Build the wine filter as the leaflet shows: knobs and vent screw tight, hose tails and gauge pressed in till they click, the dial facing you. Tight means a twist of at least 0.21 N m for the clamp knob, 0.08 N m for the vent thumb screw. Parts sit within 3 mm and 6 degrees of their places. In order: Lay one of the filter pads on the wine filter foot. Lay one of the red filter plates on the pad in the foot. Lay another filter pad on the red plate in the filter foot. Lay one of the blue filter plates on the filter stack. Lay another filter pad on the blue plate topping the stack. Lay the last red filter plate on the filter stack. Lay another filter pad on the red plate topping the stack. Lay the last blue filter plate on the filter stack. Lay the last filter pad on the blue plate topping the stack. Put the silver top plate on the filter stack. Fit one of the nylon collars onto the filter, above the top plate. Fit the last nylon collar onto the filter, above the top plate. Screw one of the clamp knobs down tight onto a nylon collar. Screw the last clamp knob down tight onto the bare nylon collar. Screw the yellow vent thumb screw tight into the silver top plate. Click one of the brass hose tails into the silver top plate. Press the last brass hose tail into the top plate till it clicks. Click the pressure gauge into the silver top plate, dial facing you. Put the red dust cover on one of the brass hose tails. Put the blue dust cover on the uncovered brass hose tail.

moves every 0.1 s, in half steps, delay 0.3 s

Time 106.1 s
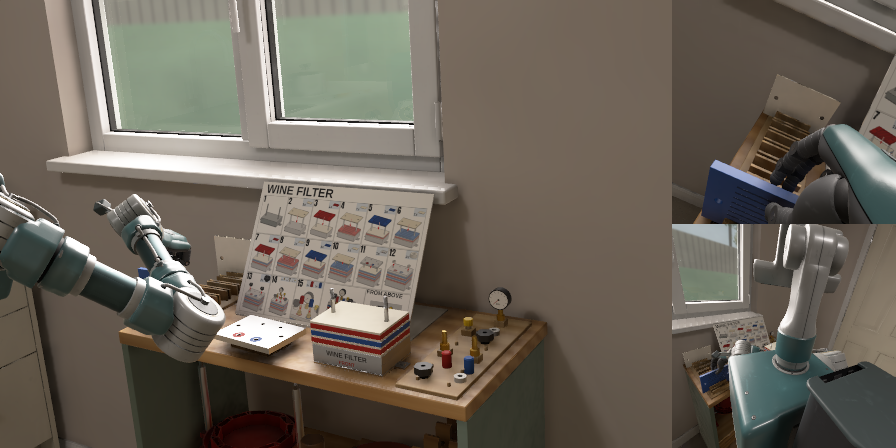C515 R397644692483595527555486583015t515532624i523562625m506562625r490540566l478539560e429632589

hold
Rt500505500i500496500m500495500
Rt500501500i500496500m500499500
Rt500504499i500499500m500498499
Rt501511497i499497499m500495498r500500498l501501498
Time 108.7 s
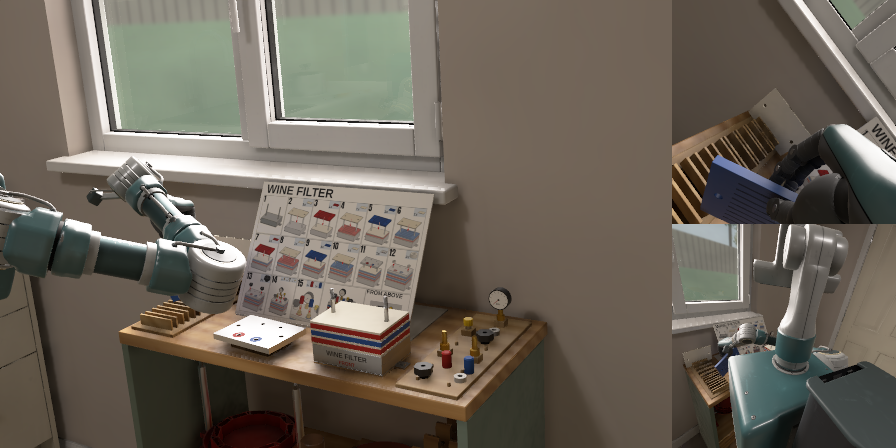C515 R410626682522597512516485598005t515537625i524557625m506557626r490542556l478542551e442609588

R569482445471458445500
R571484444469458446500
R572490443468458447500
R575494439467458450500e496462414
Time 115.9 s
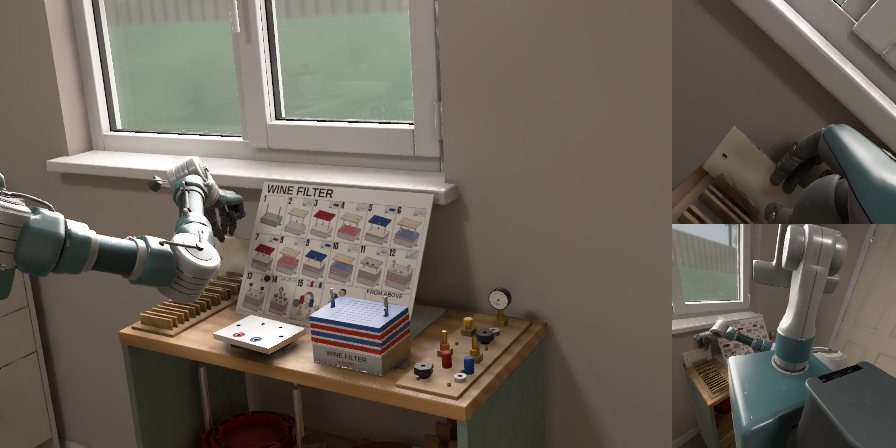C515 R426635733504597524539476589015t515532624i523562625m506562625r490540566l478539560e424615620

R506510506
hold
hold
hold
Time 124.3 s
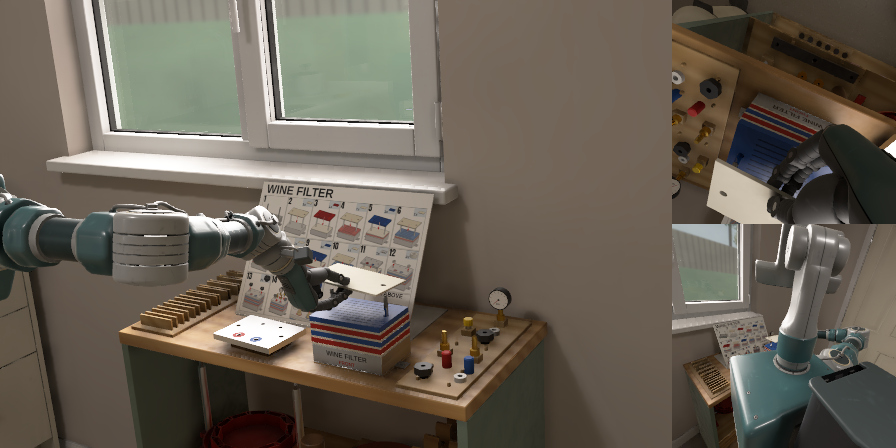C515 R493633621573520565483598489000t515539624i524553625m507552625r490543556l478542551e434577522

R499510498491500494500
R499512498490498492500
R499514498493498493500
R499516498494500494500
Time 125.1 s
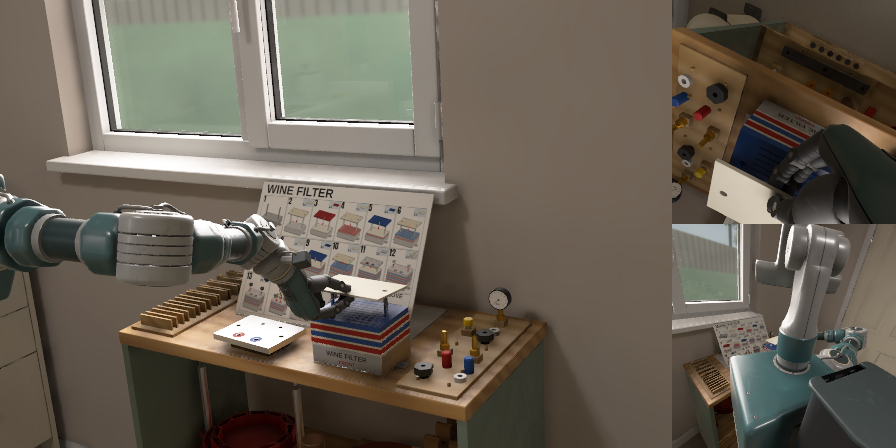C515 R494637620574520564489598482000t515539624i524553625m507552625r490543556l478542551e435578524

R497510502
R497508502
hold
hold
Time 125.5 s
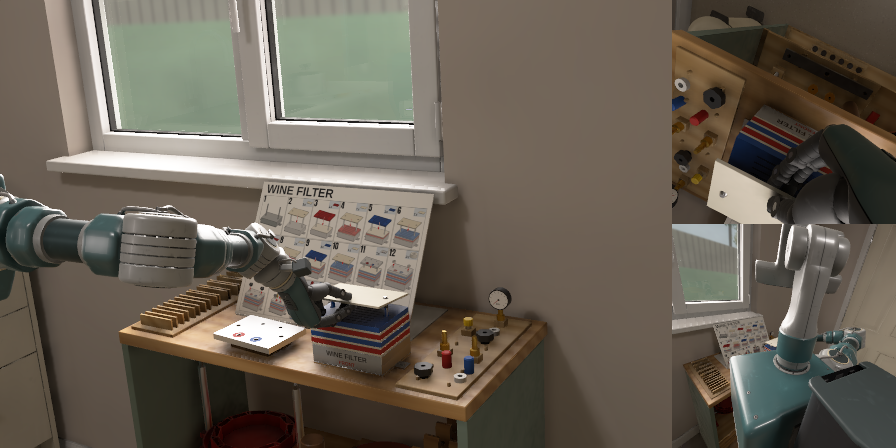C515 R494640620574520564490598481000t515539624i524553625m507552625r490543556l478542551e436579525

hold
Rt500507498i499497499m499496498
Rt500501500i500499500m500499500
Rt500499500i500501500m500501500
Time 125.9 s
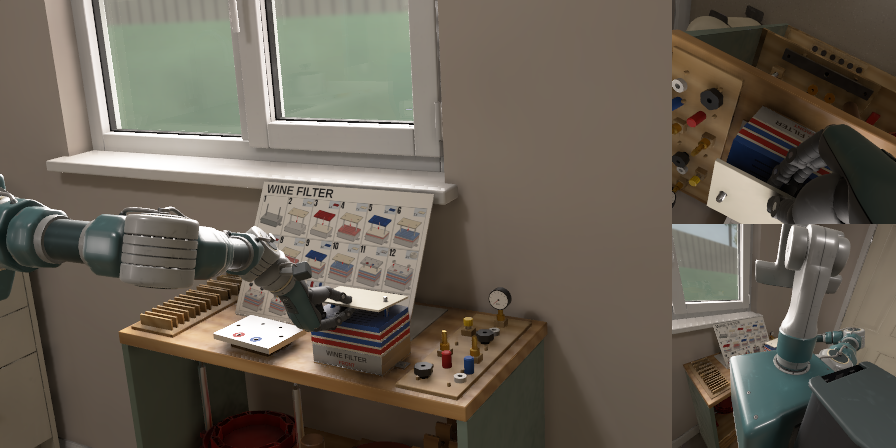C515 R494642620574520564490598481000t515539624i524553625m507552625r490543556l478542551e436579525

Rt500499500i500502500m500502500
Rt500499500i500503500m500503500
Rt500498500i500503500m500503500
Rt500494499i500507500m500509499r500499504l500498503
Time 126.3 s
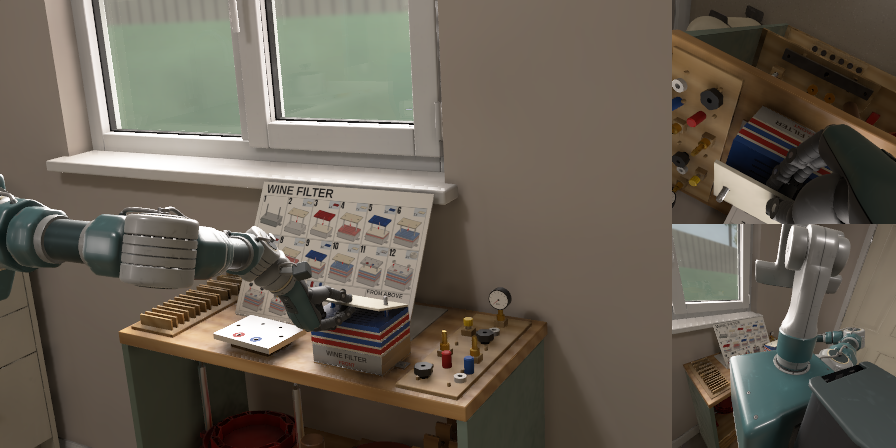C515 R494641620574520564490598481003t515536625i524554625m507553626r490543556l478542551e436579525

Rt500496499m500510499l500499503
Rm500511500r501497504l500499503
Rm500511502r500499505l501498504
Rm500511503r500499505
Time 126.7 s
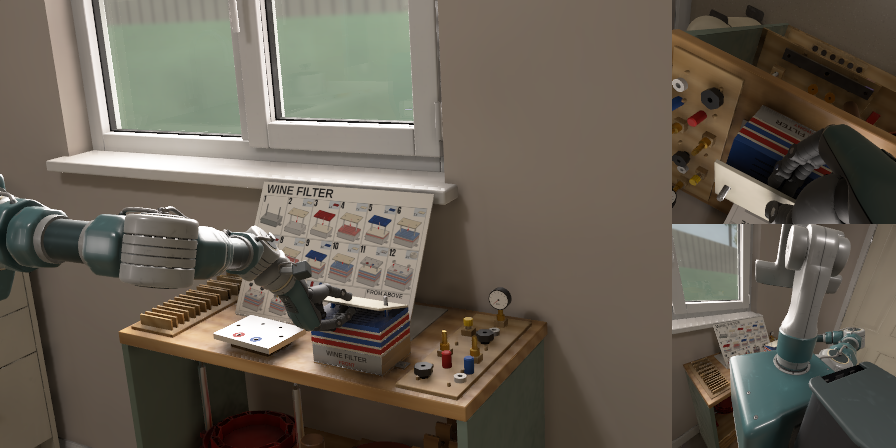C515 R494641620574520564490598481010t515533625i524560625m506556623r490542558l478541552e436579525

R498506501m500511504r500500504l501499503
R496508498m500512504
R493510493m500512505l500500502
R487512484m500513505r500500501
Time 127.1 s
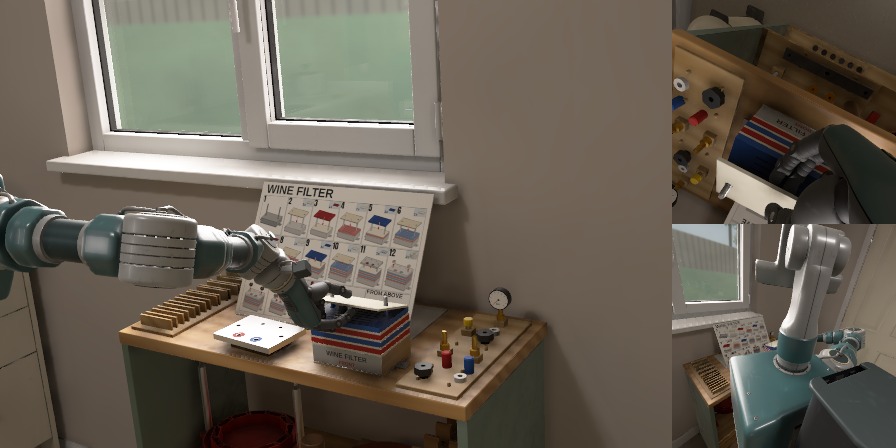C515 R494640620574520564490598481014t515532624i524562625m506559622r490540564l478539557e436579525

R483512478
R478504467m501508502
R469496453m501504501
R462488442m500496499
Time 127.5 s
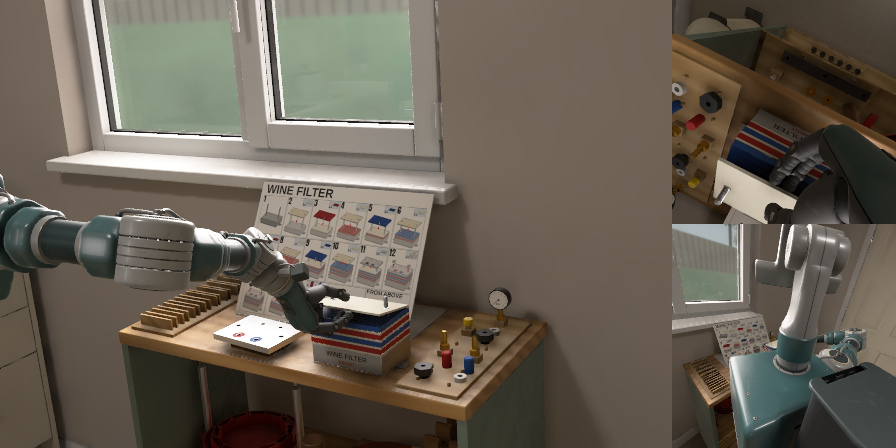C515 R492642618574520564490598481017t515532624i524562625m506565626r490540566l478539559e435579524

R460482440m500492498
R469484456
R484492479m500496499
hold
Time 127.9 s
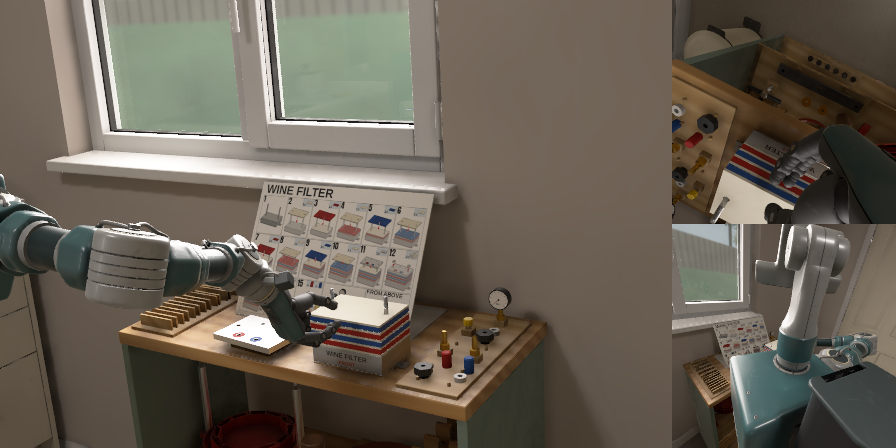C515 R486641608574520564490598481019t515531624i524562625m506568627r490540566l478539559e428581514

hold
hold
hold
hold
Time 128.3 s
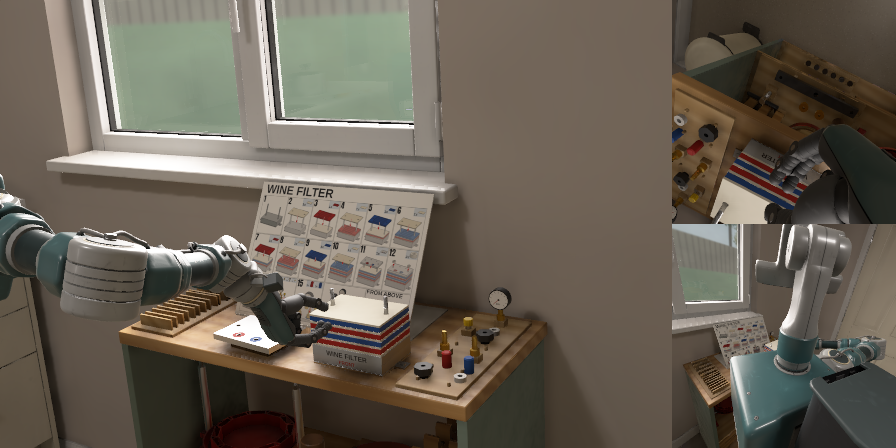C515 R483639603574520564490598481016t515531624i524562625m507563625r490540566l478539559e422581508

R496500498
hold
R497500499
hold
hold
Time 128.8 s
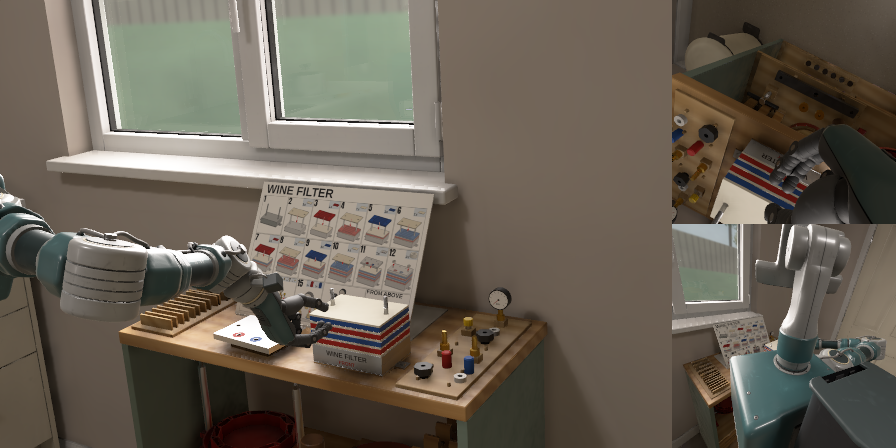C515 R483639603574520564490598481016t515531624i524562625m506563625r490540566l478539559e422581508

hold
R497490502e500488500
R497480502e500478500
R496470501e499470498
R497464499e499464498
R497454499e499456498
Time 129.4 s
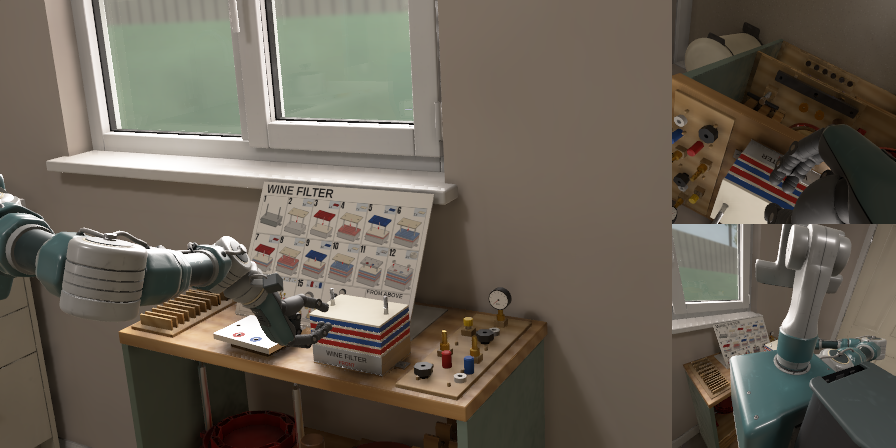C515 R483639603574520564490598481016t515531624i524562625m506563625r490540566l478539559e422581508

R498448501e499452498
R498440501e496452498
R498444501e496454498
R497448499e498454497
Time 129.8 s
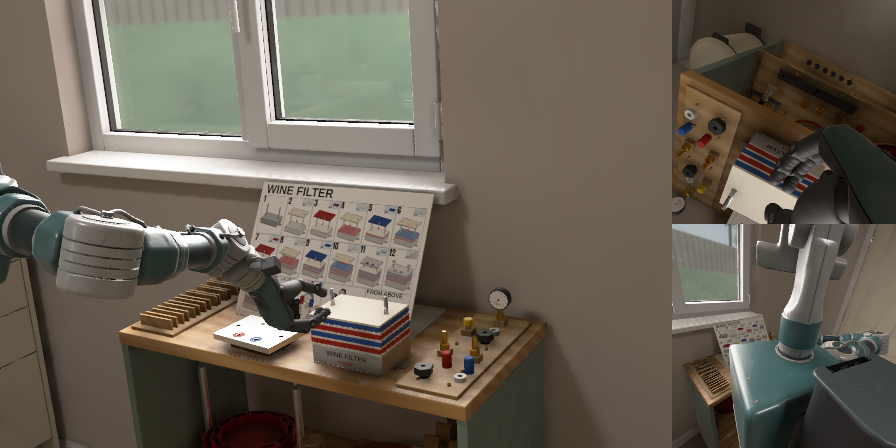C515 R483631603574520564490598481016t515531624i524562625m506563625r490540566l478539559e422573508

R497452499e499454498
R496454501e499454498
R497456502e500456500
R497454502e499458498
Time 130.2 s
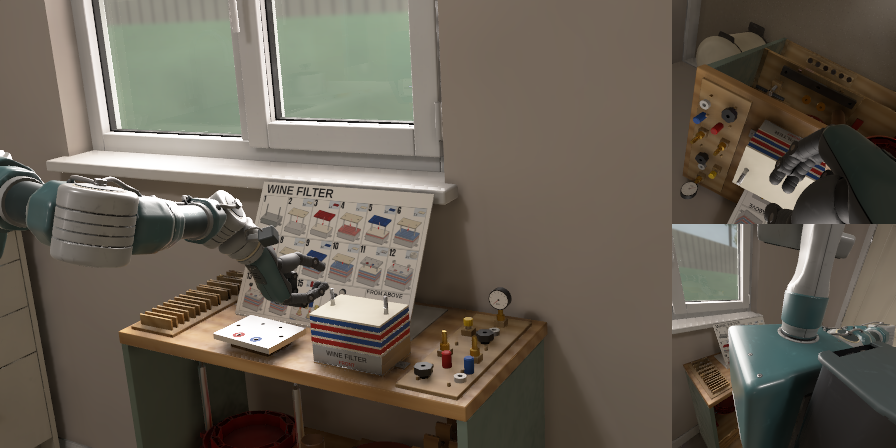C515 R483620603574520564490598481016t515531624i524562625m506563625r490540566l478539559e422563508

R498456501e499458498
R497456499e499458498
R497458499e499458498
R496456501e499458498
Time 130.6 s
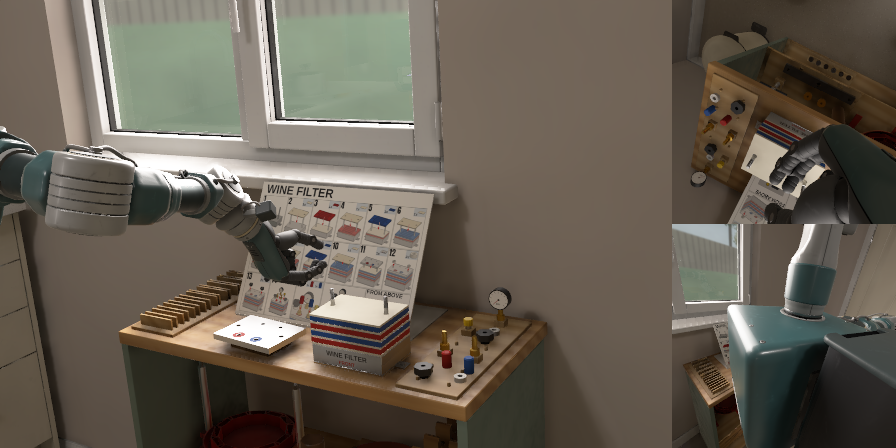C515 R483610603574520564490598481016t515531624i524562625m506563625r490540566l478539559e422553508

R497454502e499458498
R497458502e499458498
R497456499e499458498
R497456499e499458498
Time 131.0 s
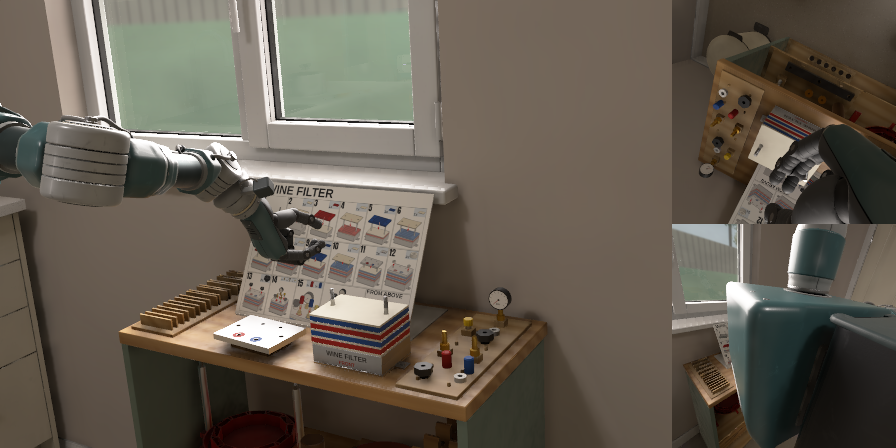C515 R483601603574520564490598481016t515531624i524562625m506563625r490540566l478539559e422544508

R497456499e499458498
R497456502e499458498
R497456502e499458498
R497458502e499458498
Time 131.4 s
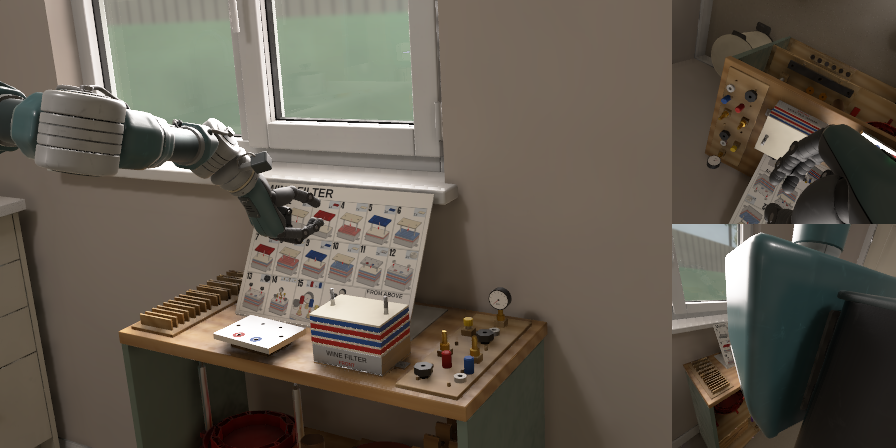C515 R483591603574520564490598481016t515531624i524562625m506563625r490540566l478539559e422535508

R496458501e499458498
R497462499e499458498
R497470499e500460500
R496480501e500474500
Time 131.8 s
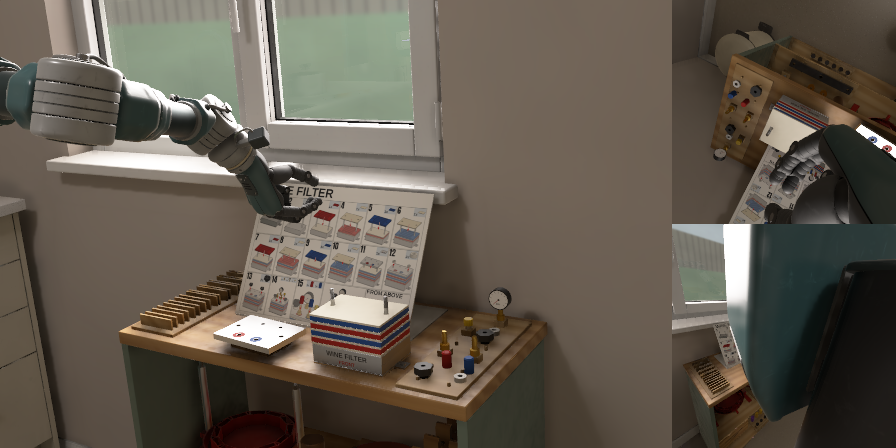C515 R483583603574520564490598481016t515531624i524562625m506563625r490540566l478539559e422525508

R497490502
hold
hold
hold
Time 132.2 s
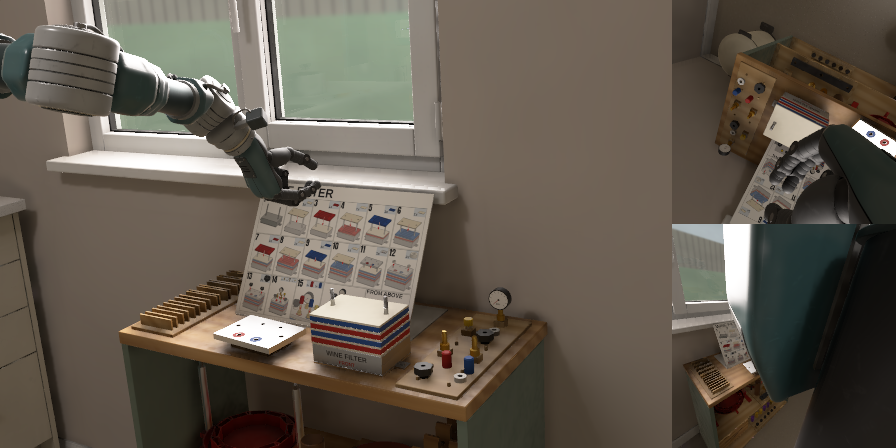C515 R483576603574520564490598481016t515531624i524562625m506563625r490540566l478539559e422517508

hold
B500498501
B501495504
R497498499 B502490507
B503485510
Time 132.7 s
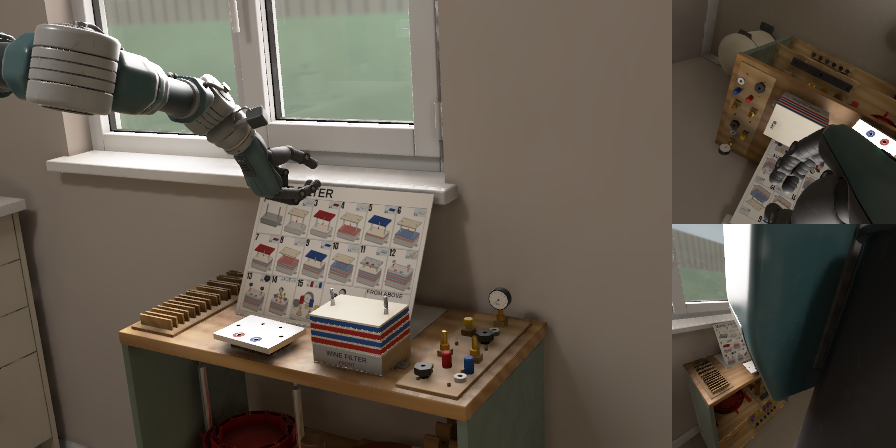C515 R483576603574520564490598481016t515531624i524562625m506563625r490540566l478539559e422518508

B504481514
B505477517
B505473520
B506468522
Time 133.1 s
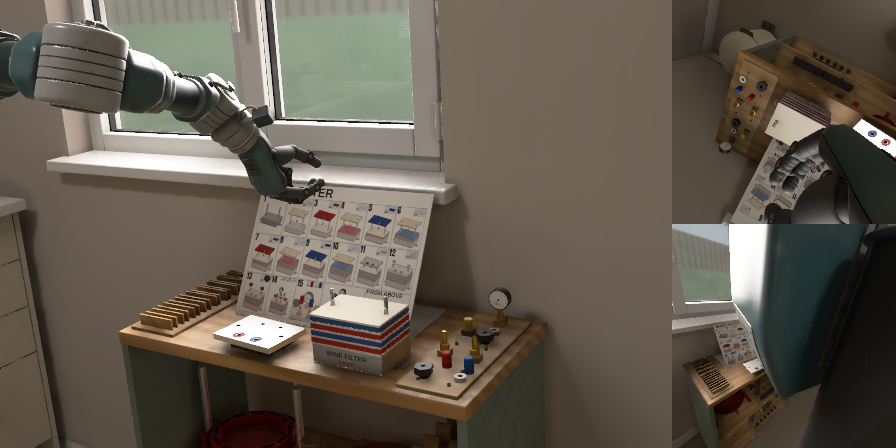C515 R486576604573520565491598481016t515531624i524562625m506563625r490540566l478539559e426518507

B507465525
B508462527
B509460530
B510457532
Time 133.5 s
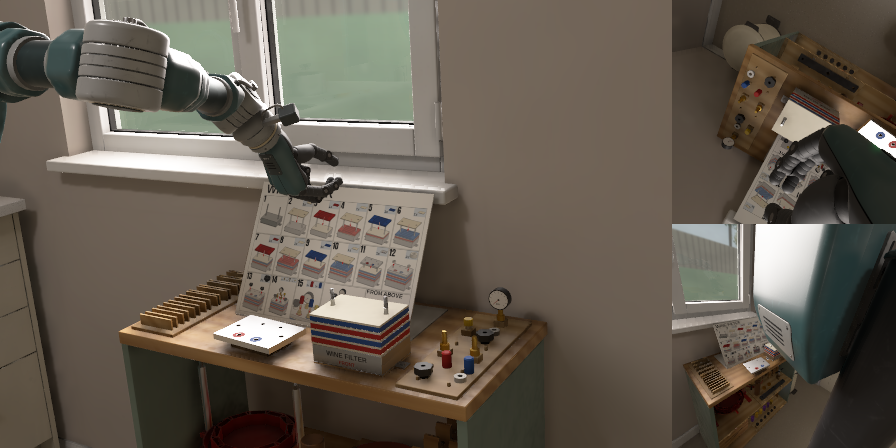C515 R493576605569520570492598480016t515531624i524562625m506563625r490540566l478539559e440518505

B510455533
B510453534
B510452535
B511450536
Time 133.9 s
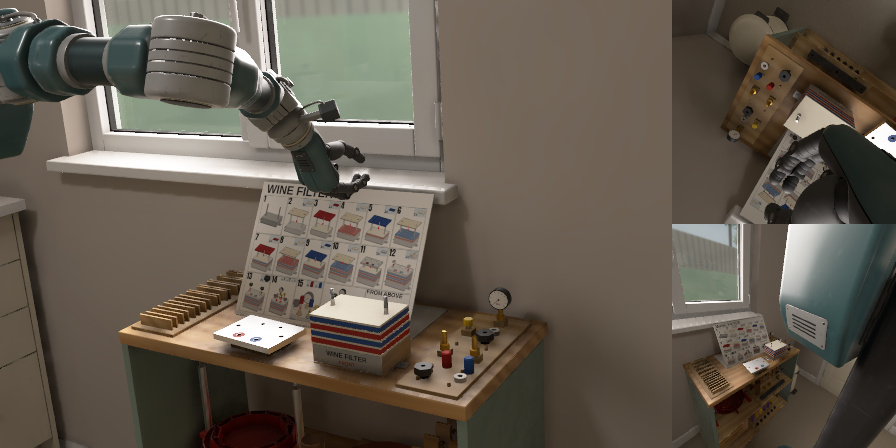C515 R505576607563520575493598480016t515531624i524562625m506563625r490540566l478539559e460518504

B511450536
B511450536
B511451536
B511452536
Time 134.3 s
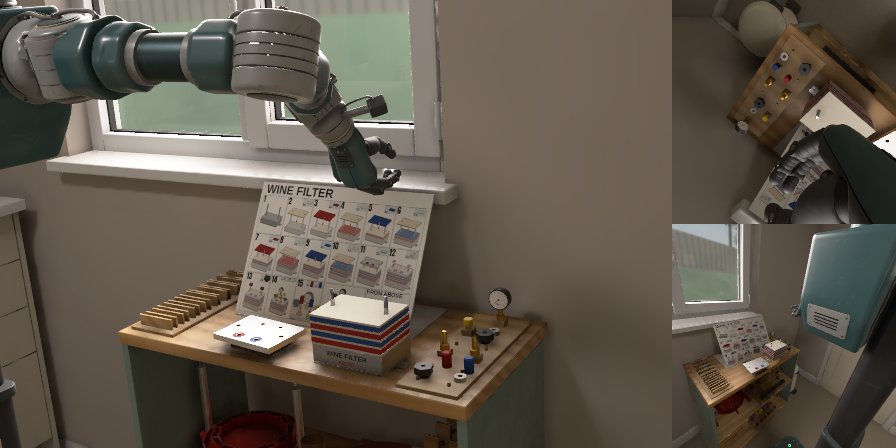C515 R519576612555520581496598479016t515531624i524562625m506563625r490540566l478539559e485517504

B510453535
B510454533
B509456531
B509459530
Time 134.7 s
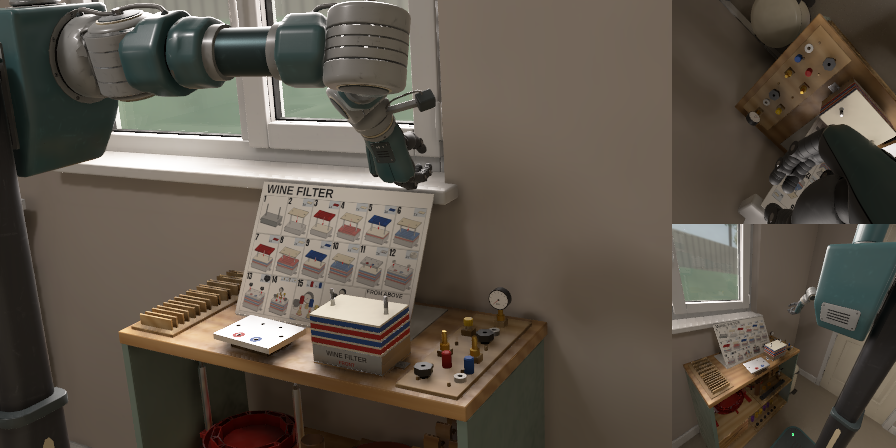C515 R532576618545520587498598479016t515531624i524562625m506563625r490540566l478539559e510517507

B508462528
B507465525
B506469523
B506473520
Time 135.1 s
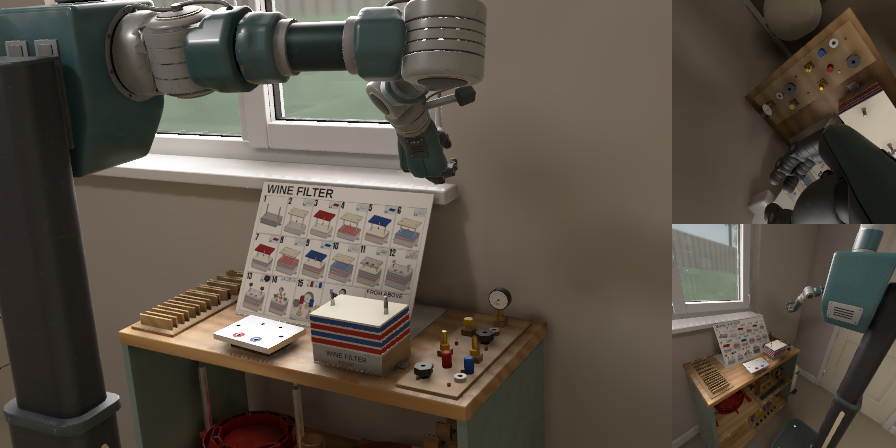C515 R544576625537520591500598478016t515531624i524562625m506563625r490540566l478539559e532517512

B505477517
B504481514
B503485511
B502489508
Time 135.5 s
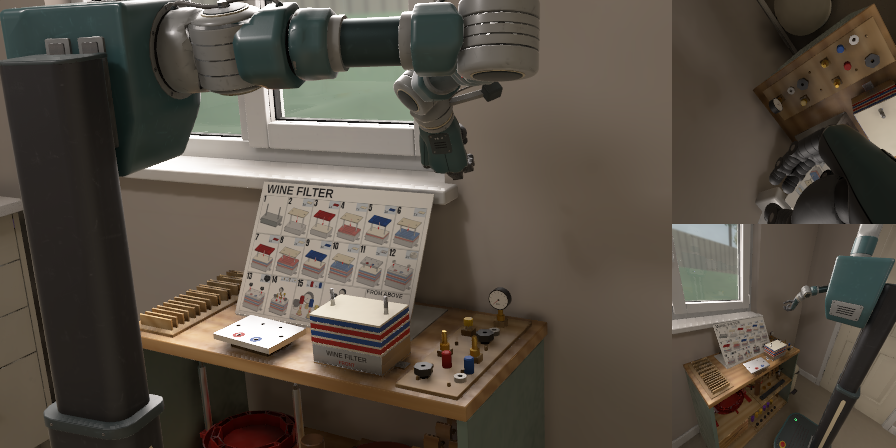C515 R551576630530520593501598479016t515531624i524562625m506563625r490540566l478539559e548517517

B501494504
hold
hold
hold
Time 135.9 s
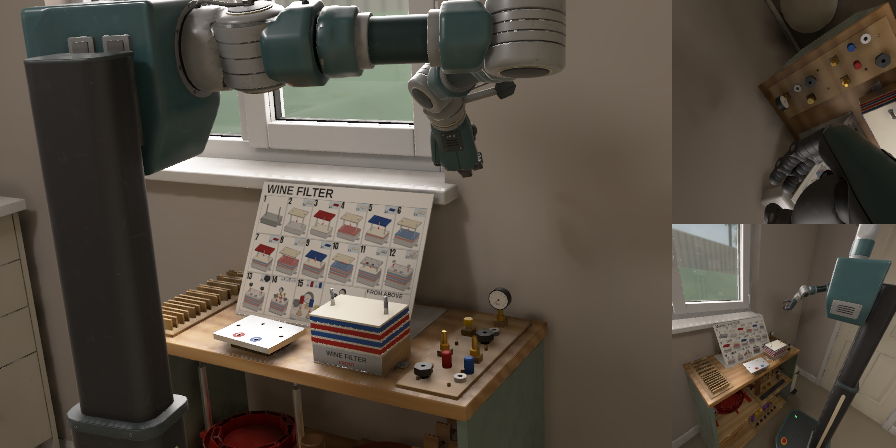C515 R555576634527520594502598479016t515531624i524562625m506563625r490540566l478539559e555517520

hold
hold
Rt500499501i500502501
Rt499491502i500511502m500506501r500500503l501500501
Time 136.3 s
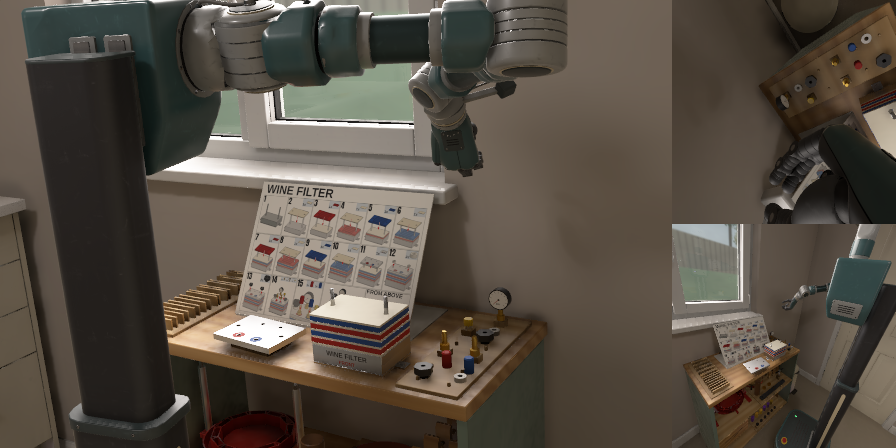C515 R555576634527520594502598479016t515531624i524562625m506563625r490540566l478539559e556517520

Rt499476503i499526503m499520503r499499521l502497511
Rt500465499i499535499m498533501r497522548l500507536
Rt501467497i497530496m498534499r496556550l495539547
Rt501479496m498523498r498559531l491565529
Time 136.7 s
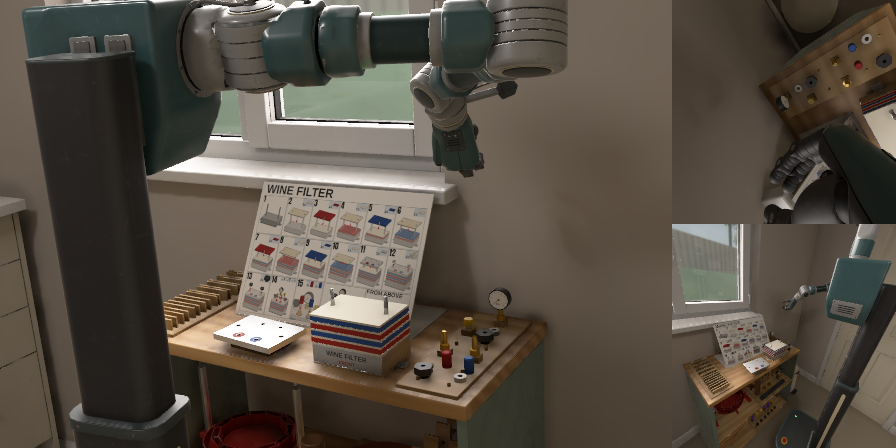C515 R555576634527520594502598479021t515529625i524566627m506564626r490540567l479539559e556518520

Rm499512498r500539507l493551508
Rr501519498l498526494
Rr500510498l500510495
Ri501509496m500515496r499512497l500508496
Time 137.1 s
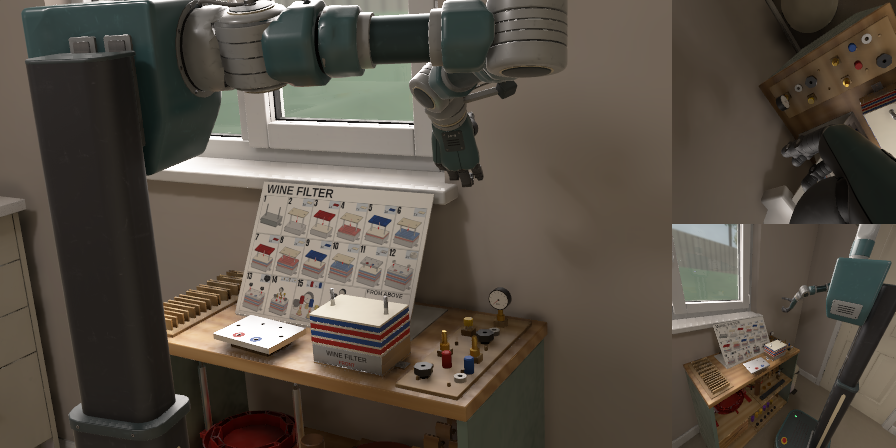C515 R555576634527520594502598479096t515491624i522603625m504602627r487587623l474575610e556517520

Ri502507497r498516494l498505497
Ri502507497m500512497r498515494l497505497
Ri501507497m500507498r499511495l496507495
Rm500504499l496508494
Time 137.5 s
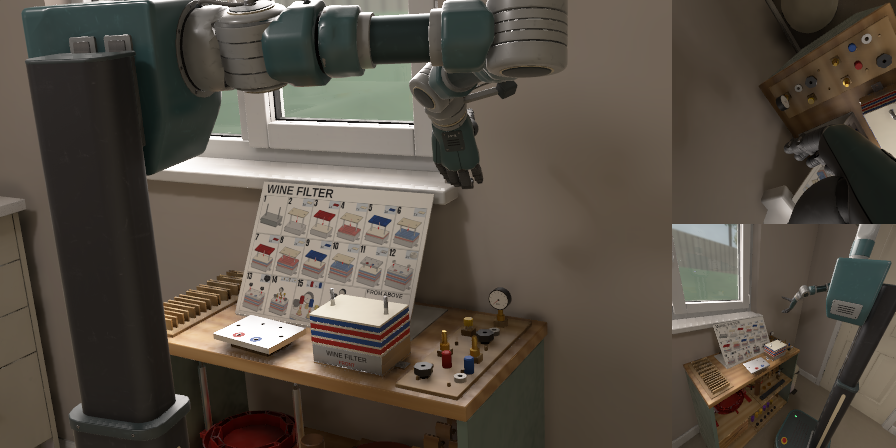C515 R555576634527520594502598479096t515488623i522607624m504610625r487608621l472602603e556517520

Ri500507496l497508494
Ri500506496l498508494
Ri501506496
Ri501507496l499502498
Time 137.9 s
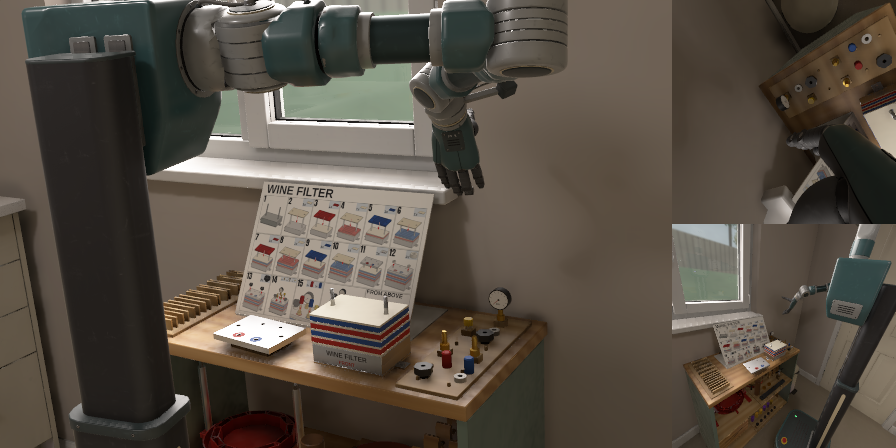C515 R555576634527520594502598479096t515488623i523615620m504624621r485624615l468610598e556517520

Rl499502498
Ri500506496
Ri500506496
Ri500506496
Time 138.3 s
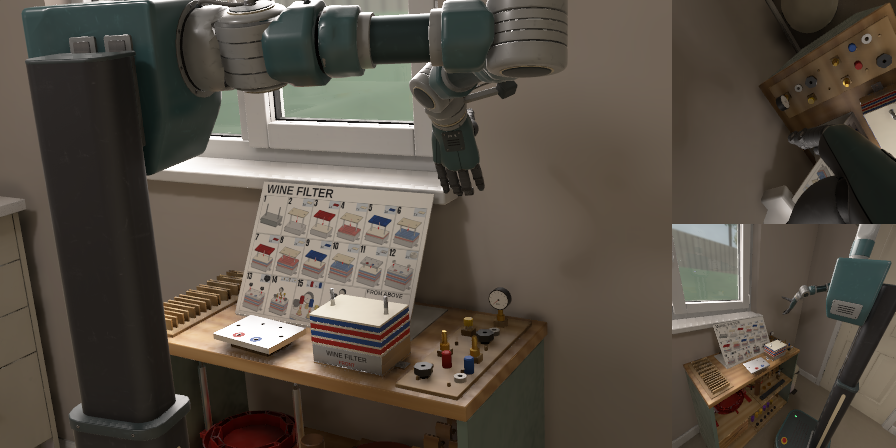C515 R555576634527520594502598479096t515488623i524619618m504625621r485625614l466617593e556517520

Ri501506496
Ri501506495
R494498499i501505496
hold
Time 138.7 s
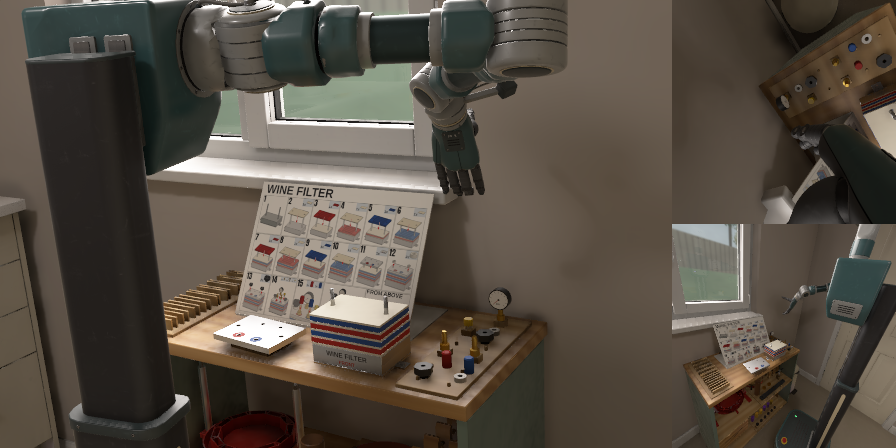C515 R555576634527520594502598479096t515488623i524626613m504625621r485625614l465618592e556517520

R496498501i500504497
Ri500501499
hold
R494500499i500501499
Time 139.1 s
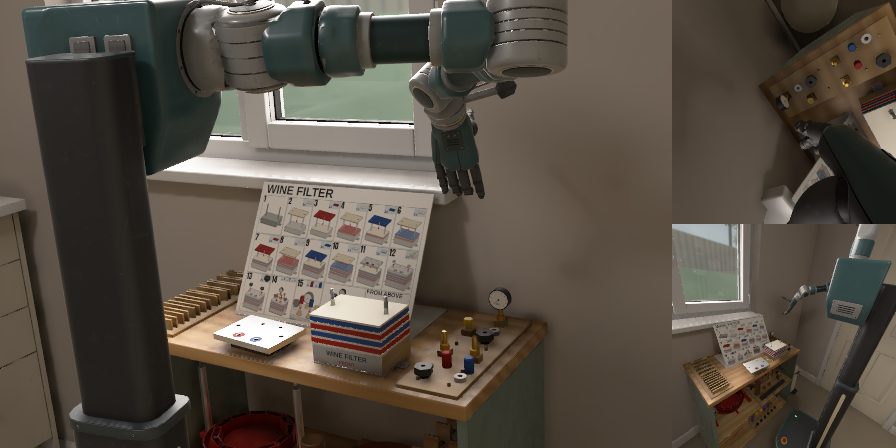C515 R555576634527520594502598479096t515488623i525632609m504625621r485625614l465618592e556517520

R476512504505508504500
R456526510511520510500
R432542521518532520500
R415552527525542527500
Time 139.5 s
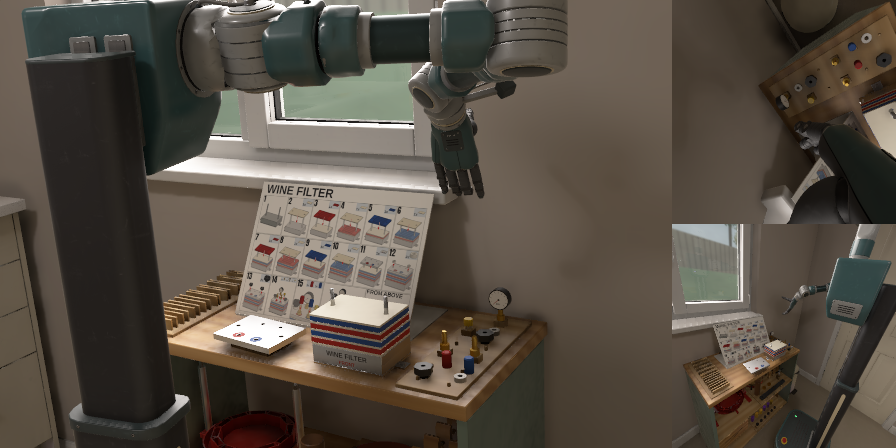C515 R554576634528520594502598479096t515488623i525631610m504625621r485625614l465618592e556517521

R406556531530546535500e505554595
R407556530534544545500
R411556525534542552500
R416550524535542553500
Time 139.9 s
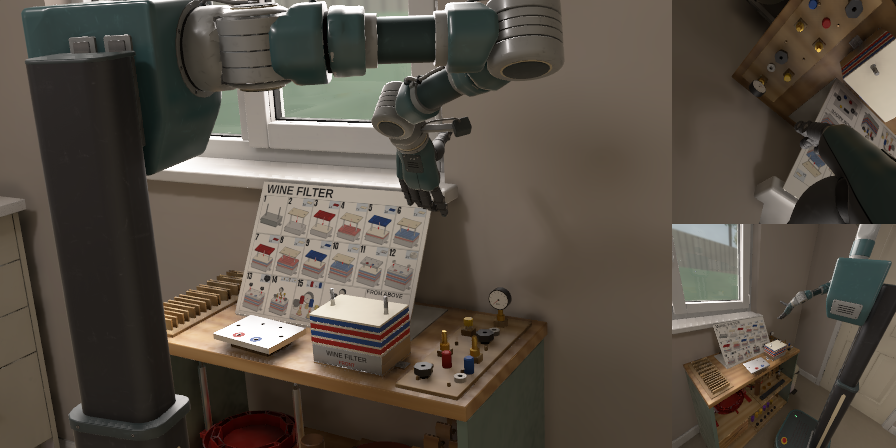C515 R541585638548513587484598494096t515488623i525632609m504625621r485625614l465618592e558519536

R418550521532542556500
R419552519529540555500
R422550516527538556500
R422550513526540557500
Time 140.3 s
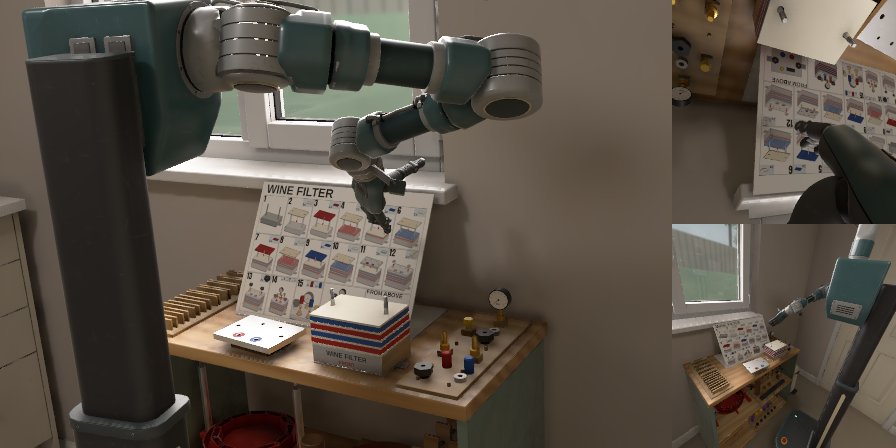C515 R523597644569516571453584528096t515488623i525632609m504625621r485625614l465618592e555534553

R426550511523542557500
R425550509520542556500e458568523
R426550508520542556500e454566518
R426550508520542556500e451568509
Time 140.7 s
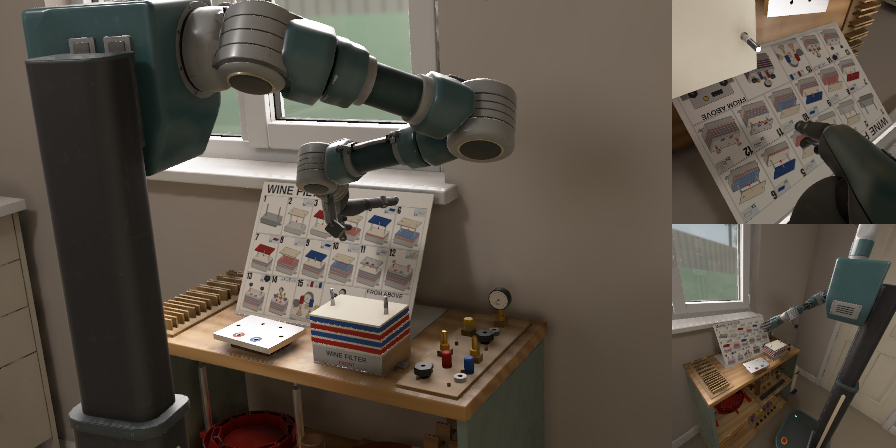C515 R508609646578535552437552558096t515488623i525632609m504625621r485625614l465618592e548551562

R425552506517544556500e444570506
R425552506516548554500e435570507
R425552506512550552500e430570506
R424552505512550552500e426566503
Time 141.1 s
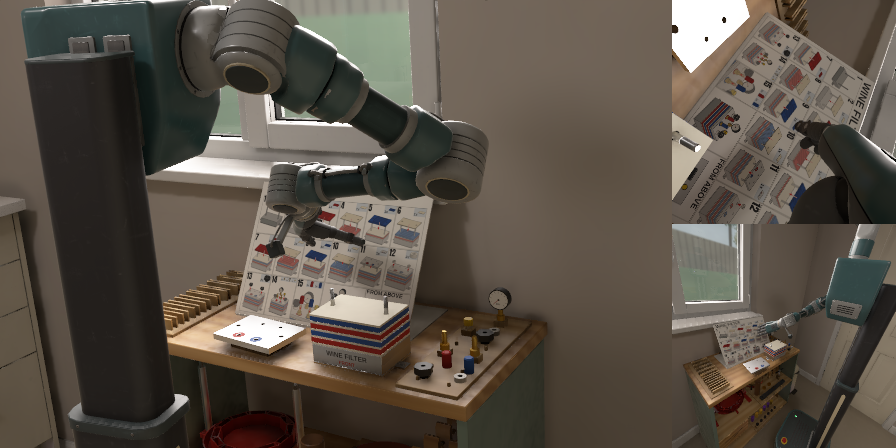C515 R492621648572561534446517582096t515488623i525632609m504625621r485625614l465618592e538566566

R423552507512552552500
R423552507511552550500
R425552509507554548500
R424552512505556544500
